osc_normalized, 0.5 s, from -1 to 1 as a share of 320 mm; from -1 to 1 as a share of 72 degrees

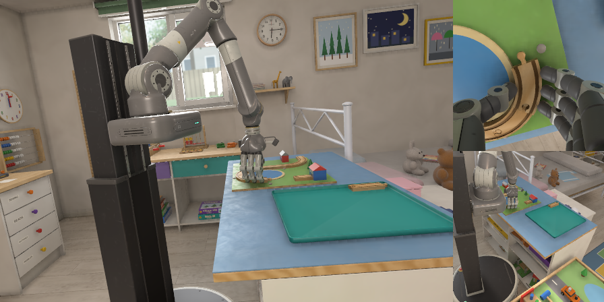R 315 289 817, 0 0 -100, -12 -99 0, 35, tips 0 -30 176, 30 25 178, 0 29 178, -30 26 177. Base. Camera 591 -783 1121, -34 92 -17, 94 33 -10

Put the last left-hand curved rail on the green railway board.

[0.000, 0.001, -0.004, 0.000, 0.000, 0.000, 0.42, 0.000, -0.037, 0.006, 0.000, 0.031, 0.004, 0.000, 0.031, 0.004, 0.000, 0.028, 0.004, 0.000, 0.000, 0.000]
